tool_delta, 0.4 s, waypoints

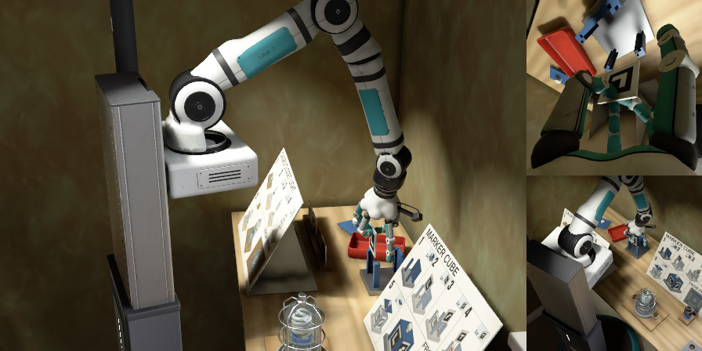R 276 837 1646, -12 94 32, -99 -9 -10, 3, tips 0 -8 132, 89 -29 145, 6 8 133, -6 8 133, -89 -29 145. Base. Camera 994, -1 38 93, 100 2 0

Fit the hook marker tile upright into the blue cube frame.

R501496507500500500497t500517482i500500500m493486488r509486487l500499500 B501500500
